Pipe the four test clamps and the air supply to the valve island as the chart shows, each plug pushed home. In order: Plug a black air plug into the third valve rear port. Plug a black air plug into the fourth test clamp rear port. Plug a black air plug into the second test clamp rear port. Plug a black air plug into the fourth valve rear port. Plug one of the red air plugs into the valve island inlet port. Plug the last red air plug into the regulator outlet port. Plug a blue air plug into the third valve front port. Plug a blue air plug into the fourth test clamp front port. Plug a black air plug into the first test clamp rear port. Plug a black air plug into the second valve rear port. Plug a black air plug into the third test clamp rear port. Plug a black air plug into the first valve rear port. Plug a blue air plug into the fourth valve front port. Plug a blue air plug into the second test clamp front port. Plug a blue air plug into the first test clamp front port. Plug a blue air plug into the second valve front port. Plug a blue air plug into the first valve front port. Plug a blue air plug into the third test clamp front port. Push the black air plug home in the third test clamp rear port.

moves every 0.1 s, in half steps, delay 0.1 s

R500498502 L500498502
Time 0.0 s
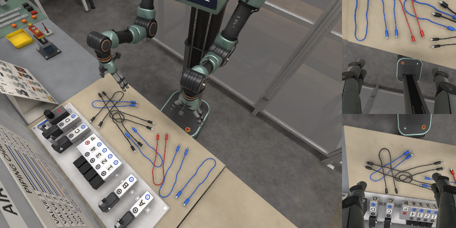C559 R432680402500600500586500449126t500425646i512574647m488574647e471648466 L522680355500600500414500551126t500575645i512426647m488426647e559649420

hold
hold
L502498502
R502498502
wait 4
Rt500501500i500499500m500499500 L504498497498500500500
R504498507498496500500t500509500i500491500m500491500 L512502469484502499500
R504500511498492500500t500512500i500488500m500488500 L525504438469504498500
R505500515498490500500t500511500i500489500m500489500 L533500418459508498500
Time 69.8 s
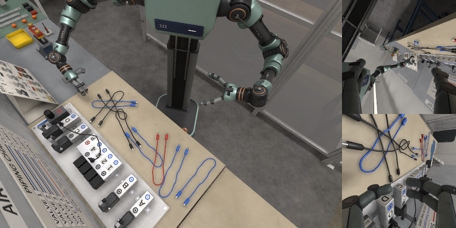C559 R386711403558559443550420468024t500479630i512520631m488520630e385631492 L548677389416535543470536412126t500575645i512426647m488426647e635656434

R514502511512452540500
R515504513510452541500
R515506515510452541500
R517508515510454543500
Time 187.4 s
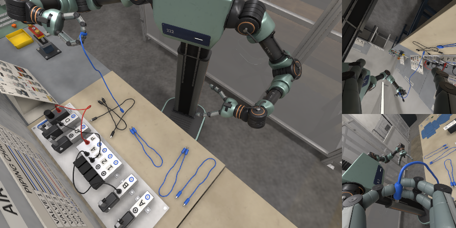C559 R422613401593532481464568436006t500486628i512511631m488509632e394625481 L546678372425535556455536418126t500575645i512426647m488426647e639656402

hold
hold
hold
hold
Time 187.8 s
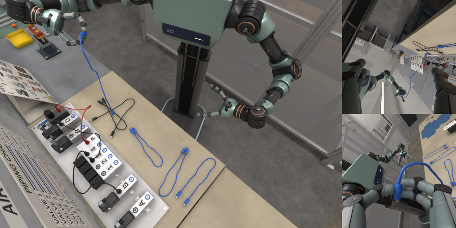C559 R422613401593532481464568436006t500486628i512511631m488509632e394625481 L546678372425535556455536418126t500575645i512426647m488426647e639656402

hold
hold
hold
hold
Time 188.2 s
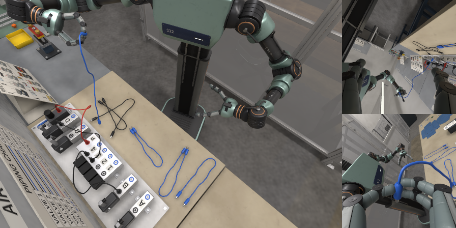C559 R422613401593532481464568436006t500486628i512511631m488509632e394625481 L546678372425535556455536418126t500575645i512426647m488426647e639656402

hold
hold
hold
hold
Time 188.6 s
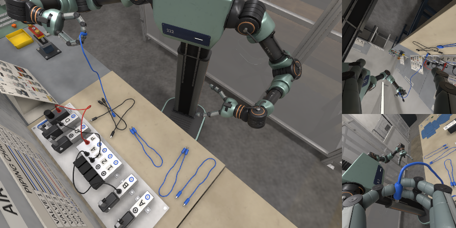C559 R422613401593532481464568436006t500486628i512511631m488509632e394625481 L546678372425535556455536418126t500575645i512426647m488426647e639656402

hold
hold
hold
hold
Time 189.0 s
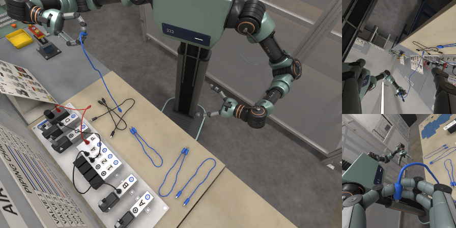C559 R422613401593532481464568436006t500486628i512511631m488509632e394625481 L546678372425535556455536418126t500575645i512426647m488426647e639656402

hold
hold
hold
hold
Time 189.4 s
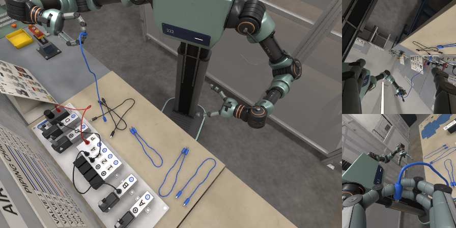C559 R422613401593532481464568436006t500486628i512511631m488509632e394625481 L546678372425535556455536418126t500575645i512426647m488426647e639656402

hold
hold
hold
hold
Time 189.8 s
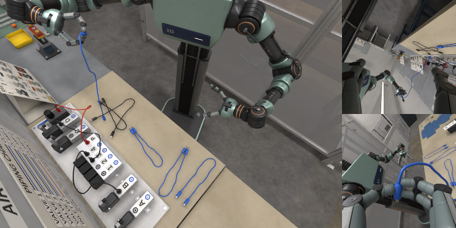C559 R422613401593532481464568436006t500486628i512511631m488509632e394625481 L546678372425535556455536418126t500575645i512426647m488426647e639656402

hold
hold
hold
hold
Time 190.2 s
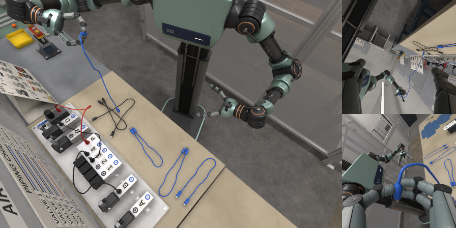C559 R422613401593532481464568436006t500486628i512511631m488509632e394625481 L546678372425535556455536418126t500575645i512426647m488426647e639656402

hold
hold
hold
hold
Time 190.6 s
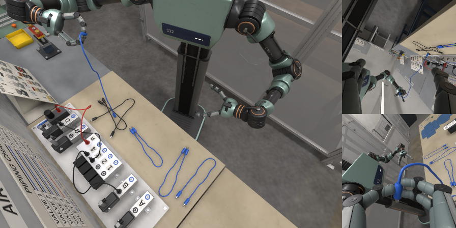C559 R422613401593532481464568436006t500486628i512511631m488509632e394625481 L546678372425535556455536418126t500575645i512426647m488426647e639656402

hold
R503522504
R503550504
R501570504
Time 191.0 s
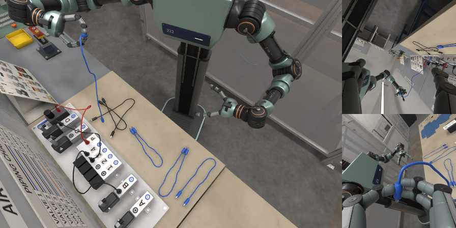C559 R422617401593532481464568437006t500486628i512511631m488509632e394625482 L546678372425535556455536418126t500575645i512426647m488426647e639656402

R500578502t500513493
R502588500498500500500
R503592493494504501500t500514491i500487492m500485490
R501584473486512503500t500516490i500485491m500483489
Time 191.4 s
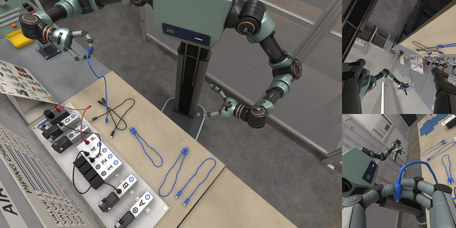C559 R422634401593531481464568436006t500486628i512511631m488509632e395628485 L546678372425535556455536418126t500575645i512426647m488426647e639656402

R501572455476518505500t500518488i500484490m500482488
R503568440467522507500
R503566434461526510500
R502568426458530512500
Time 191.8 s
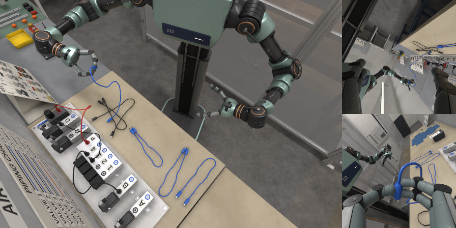C559 R422650390589528463454554430006t500487628i512510631m488509632e399638485 L546678372425535556455536418126t500575645i512426647m488426647e639656402

R502566426456532515500
R503566424454534517500
R503566422454538517500
R505566420458542516500
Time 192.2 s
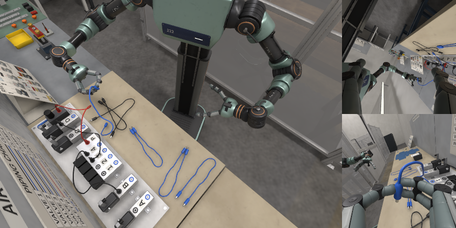C559 R422665373574520436433525430006t500487628i512510631m488509632e407651484 L546678372425535556455536418126t500575645i512426647m488426647e639656402

R503564424462542514500
R505564424468544512500
R505568424473548509500
R506568425479548508500
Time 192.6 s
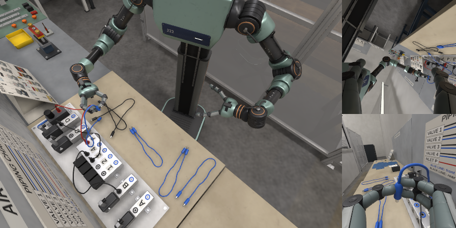C559 R422679356550506413413502450006t500487628i512510631m488509632e422668480 L546678372425535556455536418126t500575645i512426647m488426647e639656402

R504570428487548509500
R504572428493544507500
R503574430500542508500
R503574432506536509500
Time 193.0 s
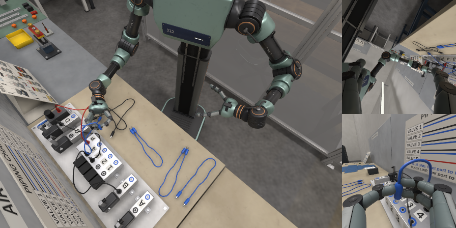C559 R422694340519500402402493481006t500487628i512510631m488509632e443681470 L546678372425535556455536418126t500575645i512426647m488426647e639656402

R504570436510532510500
R502562447512524510500
R500550459514518508500
R500530478509510504500
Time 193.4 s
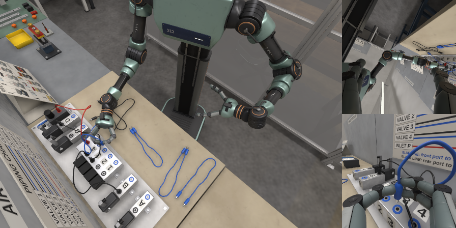C559 R422708327498507400401487501006t500487628i512510631m488509632e455683456 L546678372425534556455536418126t500575645i512426647m488426647e639656402

hold
Rt500515491i500487492m500484490
Rt500512494i500489494m500486492
hold
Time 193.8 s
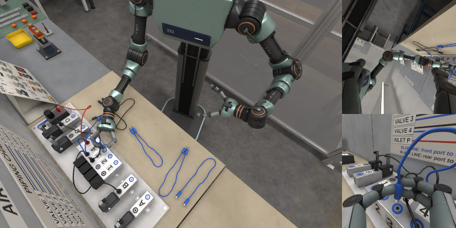C559 R422711325495510401401485504006t500487628i512510631m488509632e457683452 L546678372425534556455536418126t500575645i512426647m488426647e639656402

Rt500513493
hold
hold
hold
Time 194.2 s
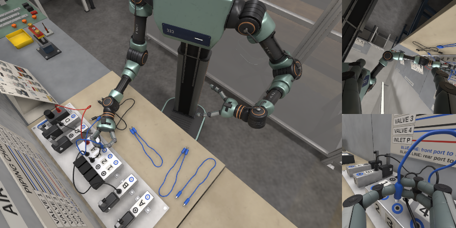C559 R422711325495510401401486503006t500486628i512510631m488510632e457683452 L546678372425534556455536418126t500575645i512426647m488426647e639656402

hold
hold
hold
R500502502496500501500
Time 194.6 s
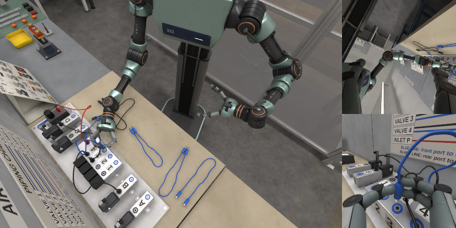C559 R422711325495510401401486503006t500486628i512510631m488510632e457683452 L546678372425534556455536418126t500575645i512426647m488426647e639656402

R499506504492500502500
R497508505488500502500
R497506505488500502500
R496506503490500502500
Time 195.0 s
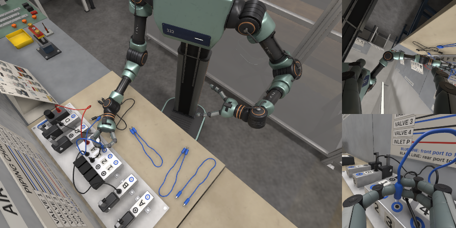C559 R422713325495504400401485504006t500486628i512510631m488510632e457683452 L546678372425534556455536418126t500575645i512426647m488426647e639656402

R498508502
R498508502
R500508502
R500508502
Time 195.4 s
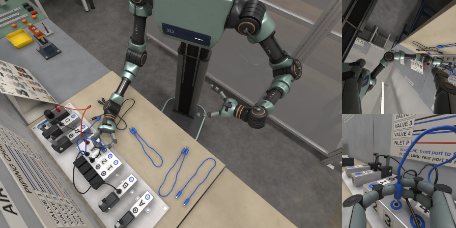C559 R422714325495501400401484505006t500486628i512510631m488510632e456682450 L546678372425534556455536418126t500575645i512426647m488426647e639656402

R500510502
R498510502
R498510502
R499510504i500488493
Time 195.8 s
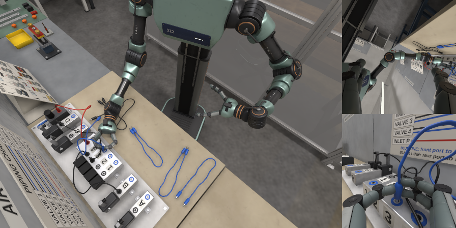C559 R422717325495500400401484505006t500486628i512511631m488509632e456682449 L546678372425534556455536418126t500575645i512426647m488426647e639656402

R499512504t500515491i500486492m500484490
R499516504t500517490i500485491m500482489
R499518504t500518489i500484490m500481488
R499520506
